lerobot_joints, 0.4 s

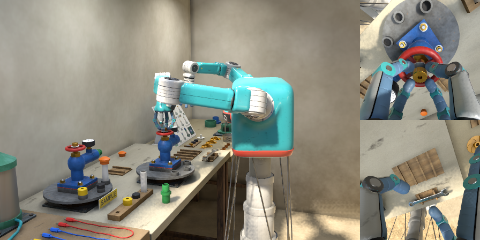R joints 71 94 -53 121 -78 90 39, 386 -378 274, 13 1 -99, -98 -13 -13, 43, tips 0 -28 111, 92 0 112, 0 28 112, -96 0 108. L joints 96 34 -72 94 -80 92 164, 430 44 241, -1 -1 -100, 10 99 -1, 27, tips 0 20 123, 21 0 123, 0 -20 123, -20 0 123. Torso joints 450. Base. Camera 101 1750 605, 15 -97 -19, -99 -15 -2
{"right_j1.pos": 70.7, "right_j2.pos": 93.9, "right_j3.pos": -52.5, "right_j4.pos": 121.3, "right_j5.pos": -77.9, "right_j6.pos": 89.5, "right_j7.pos": 39.1, "right_grip.pos": 34, "right_thumb_x.pos": 0.0, "right_thumb_y.pos": -27.8, "right_thumb_z.pos": 111.4, "right_index_x.pos": 92.1, "right_index_y.pos": 0.0, "right_index_z.pos": 112.1, "right_middle_x.pos": 0.0, "right_middle_y.pos": 28.1, "right_middle_z.pos": 111.5, "right_ring_x.pos": -96.2, "right_ring_y.pos": 0.0, "right_ring_z.pos": 108.4, "left_j1.pos": 96.1, "left_j2.pos": 33.8, "left_j3.pos": -72.1, "left_j4.pos": 93.5, "left_j5.pos": -80.1, "left_j6.pos": 91.7, "left_j7.pos": 163.9, "left_grip.pos": 22, "left_thumb_x.pos": 0.0, "left_thumb_y.pos": 20.5, "left_thumb_z.pos": 123.4, "left_index_x.pos": 20.8, "left_index_y.pos": 0.0, "left_index_z.pos": 122.8, "left_middle_x.pos": 0.0, "left_middle_y.pos": -20.1, "left_middle_z.pos": 122.9, "left_ring_x.pos": -20.2, "left_ring_y.pos": 0.0, "left_ring_z.pos": 123.4, "t1.pos": 450.0, "forward.pos": 0.0, "left.pos": 0.0, "turn_left.pos": 0.0}

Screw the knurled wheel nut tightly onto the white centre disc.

{"right_j1.pos": 70.7, "right_j2.pos": 93.8, "right_j3.pos": -52.5, "right_j4.pos": 121.3, "right_j5.pos": -77.9, "right_j6.pos": 89.5, "right_j7.pos": 39.1, "right_grip.pos": 34, "right_thumb_x.pos": 0.0, "right_thumb_y.pos": -28.0, "right_thumb_z.pos": 111.4, "right_index_x.pos": 96.0, "right_index_y.pos": 0.0, "right_index_z.pos": 108.2, "right_middle_x.pos": 0.0, "right_middle_y.pos": 28.3, "right_middle_z.pos": 111.5, "right_ring_x.pos": -96.1, "right_ring_y.pos": 0.0, "right_ring_z.pos": 108.4, "left_j1.pos": 96.1, "left_j2.pos": 34.0, "left_j3.pos": -72.1, "left_j4.pos": 93.7, "left_j5.pos": -80.1, "left_j6.pos": 91.6, "left_j7.pos": 164.7, "left_grip.pos": 18, "left_thumb_x.pos": 0.0, "left_thumb_y.pos": 15.5, "left_thumb_z.pos": 123.4, "left_index_x.pos": 17.8, "left_index_y.pos": 0.0, "left_index_z.pos": 122.8, "left_middle_x.pos": 0.0, "left_middle_y.pos": -16.1, "left_middle_z.pos": 122.9, "left_ring_x.pos": -15.3, "left_ring_y.pos": 0.0, "left_ring_z.pos": 123.4, "t1.pos": 450.0, "forward.pos": -0.1, "left.pos": 0.0, "turn_left.pos": 0.0}
